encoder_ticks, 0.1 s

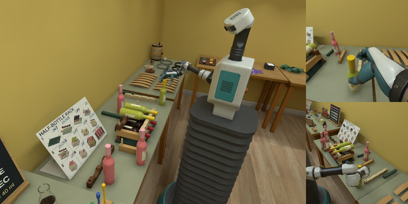R joints 24 47 67 97 -66 -20, 530 -421 208, 10 67 -74, 98 8 20, 77, tips 15 1 124, 21 93 126, 4 93 126, -13 93 122, -28 95 107. Torso joints 441. Base. Camera -90 1071 902, 38 -79 -48, -88 -47 7
2321,2580,2807,3154,1300,1816,77,15,1,124,21,93,126,4,93,126,-13,93,122,-28,95,107,441,0,0,2048

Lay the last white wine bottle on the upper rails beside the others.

2320,2586,2731,3209,1313,1820,77,15,1,124,21,93,126,4,93,126,-13,93,122,-28,95,107,441,0,0,2048
